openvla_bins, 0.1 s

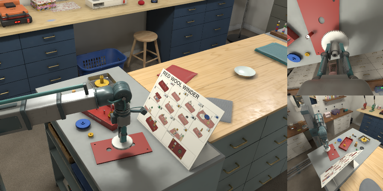R -91 178 1290, -3 83 56, 34 53 -78, 21. Base. Camera 986, 4 -83 -56

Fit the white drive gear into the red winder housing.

121 113 138 128 123 124 27 128 128 128
